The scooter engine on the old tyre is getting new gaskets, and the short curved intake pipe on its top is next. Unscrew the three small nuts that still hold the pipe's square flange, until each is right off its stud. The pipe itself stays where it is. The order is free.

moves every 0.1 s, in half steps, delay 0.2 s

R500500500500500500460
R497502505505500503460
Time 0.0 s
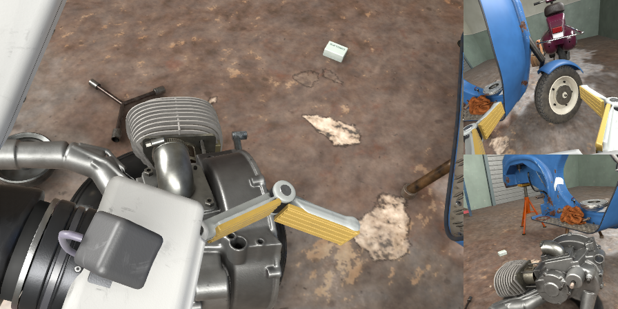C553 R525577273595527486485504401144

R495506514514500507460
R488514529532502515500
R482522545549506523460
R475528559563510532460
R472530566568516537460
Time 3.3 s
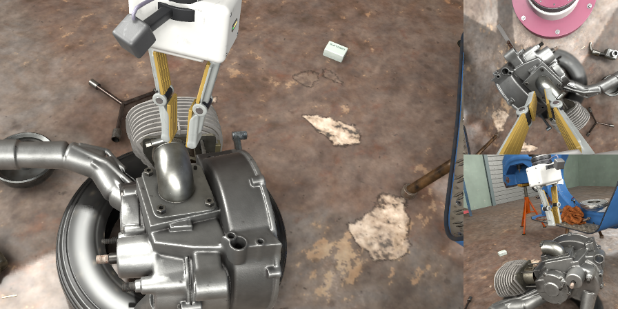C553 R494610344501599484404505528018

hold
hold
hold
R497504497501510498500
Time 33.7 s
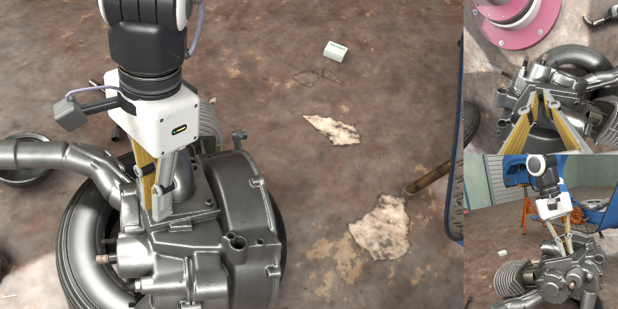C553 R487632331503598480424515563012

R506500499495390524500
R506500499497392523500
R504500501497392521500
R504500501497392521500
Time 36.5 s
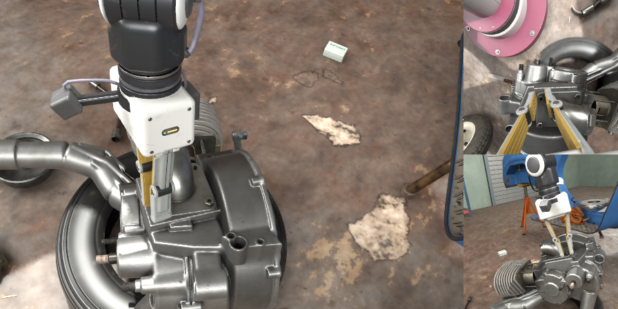C553 R487632331503598479468521592019

R499500504504590481500
R500500502501556487500
hold
hold
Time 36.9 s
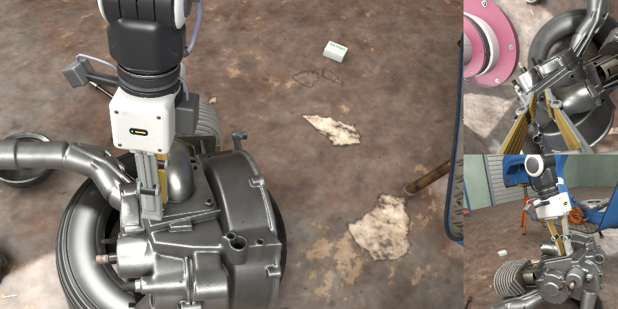C553 R486632332503598480522519596019

hold
hold
R500500502500496502488
R500500502501488504500
R500500500500460508500
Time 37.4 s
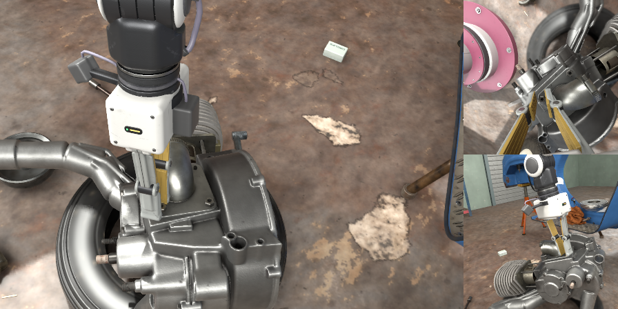C553 R487632332503598479525519595019

R500500498497428515500
R501500494496402519500
R501498494497392523500
R503498493497388523500
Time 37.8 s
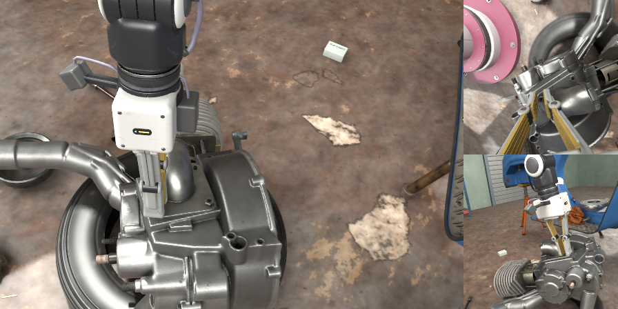C553 R487632332503598479493521597013

R503498495497388523500
R503498495495388524500
R503498497495388524500
R505500497495390524500
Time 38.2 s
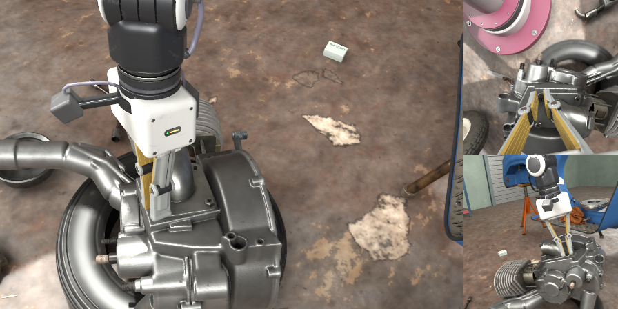C553 R487632331503598480435517574013

R505500497497390523500
R506500499497390523500
R506500499497392523500
R504500501497392523500
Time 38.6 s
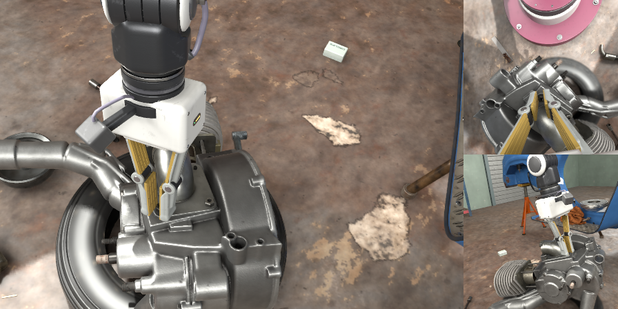C553 R488632330503598479403507521013

R504500501497392523500
R505500503497392523500
R505500503497390523500
R503500503497392523500
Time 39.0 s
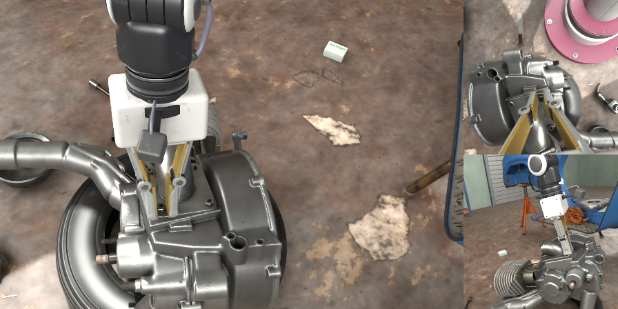C553 R489632331503598479408495462013

R503500503497394521510
R501500504498422517505
R500500500498460509500
R498500499501514498500
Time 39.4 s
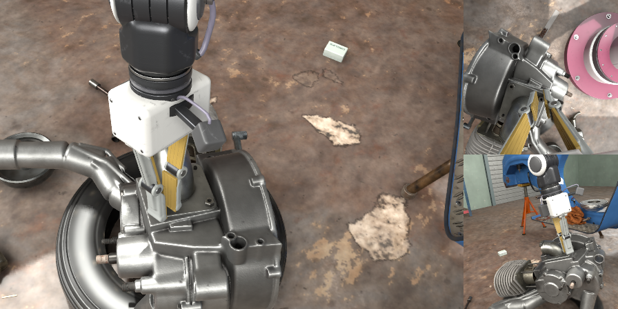C553 R490632331503598479440485421013

R497500497503558487500
R495500497504590481500
R495500497503604479500
R495500497503608479500
